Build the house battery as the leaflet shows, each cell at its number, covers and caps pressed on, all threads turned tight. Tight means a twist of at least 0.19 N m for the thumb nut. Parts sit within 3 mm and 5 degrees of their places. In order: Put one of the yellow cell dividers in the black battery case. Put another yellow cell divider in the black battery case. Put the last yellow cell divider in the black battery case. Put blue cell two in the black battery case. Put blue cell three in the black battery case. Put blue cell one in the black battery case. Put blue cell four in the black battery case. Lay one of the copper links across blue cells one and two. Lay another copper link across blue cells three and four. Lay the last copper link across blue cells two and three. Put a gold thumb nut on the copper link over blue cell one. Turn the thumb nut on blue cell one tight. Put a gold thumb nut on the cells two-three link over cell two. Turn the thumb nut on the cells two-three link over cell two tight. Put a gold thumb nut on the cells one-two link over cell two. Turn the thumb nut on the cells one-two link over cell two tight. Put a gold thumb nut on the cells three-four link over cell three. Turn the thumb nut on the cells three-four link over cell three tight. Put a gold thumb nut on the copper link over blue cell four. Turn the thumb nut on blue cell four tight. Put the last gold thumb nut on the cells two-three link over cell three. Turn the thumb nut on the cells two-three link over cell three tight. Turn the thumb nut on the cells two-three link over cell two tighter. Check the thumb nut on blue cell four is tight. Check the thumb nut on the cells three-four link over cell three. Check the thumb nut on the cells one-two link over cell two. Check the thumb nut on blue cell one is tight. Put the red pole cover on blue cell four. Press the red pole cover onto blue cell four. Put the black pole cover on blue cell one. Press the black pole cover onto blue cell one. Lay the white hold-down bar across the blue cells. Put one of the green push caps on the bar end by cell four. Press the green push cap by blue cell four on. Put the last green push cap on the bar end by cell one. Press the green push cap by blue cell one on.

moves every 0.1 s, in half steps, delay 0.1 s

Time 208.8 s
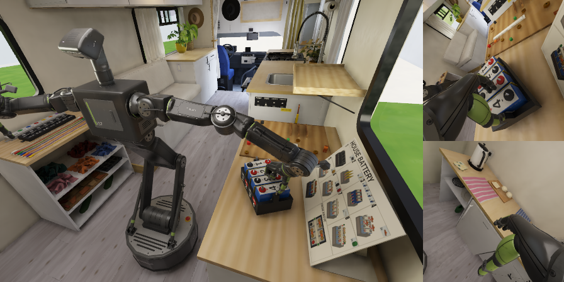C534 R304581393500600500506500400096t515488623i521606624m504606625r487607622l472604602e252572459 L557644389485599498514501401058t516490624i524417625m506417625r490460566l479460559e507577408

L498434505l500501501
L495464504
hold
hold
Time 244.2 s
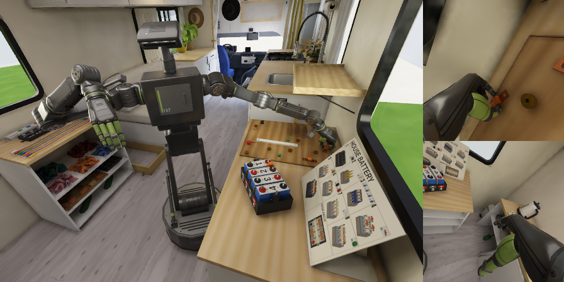C534 R412581394500600500555500417096t515488623i521606624m504606625r487607622l472604602e334572425 L658672481518595527418499557011t515470624i515431625m507456574r490460566l478461560e568609522

Lt500496500i500501500
Lt500496500i500501500
Lt500496500
Lt499496500i500501500
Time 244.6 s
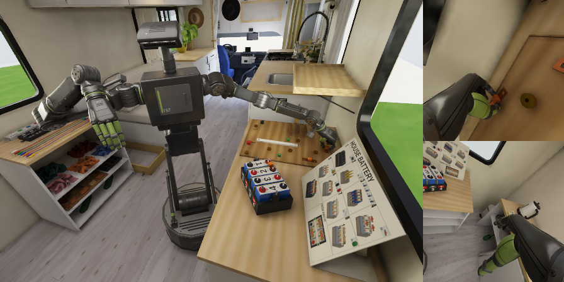C534 R411581394500600500555500417096t515488623i521606624m504606625r487607622l472604602e334572425 L658672481517595527418499557007t515465624i515430626m507456574r490460566l478461560e568609522

Lt500500499i501502500
Lt500494498i501509498m500500499r500500499l501500499
Lt501488495i502515496m500500497r500500497l501500497
Lt502484494i503519494
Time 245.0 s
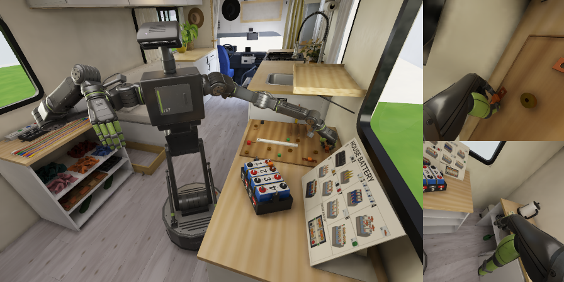C534 R412581394500600500555500417096t515488623i521606624m504606625r487607622l472604602e334572425 L658672481517595527418499557005t515463624i515431626m507456574r490460566l479461559e568609522

Lt501486495m500500497r500500497l501500497
Li503518495m500500497r500500497l501500497
Lm500500497
Lm500500497r500500497l500500498
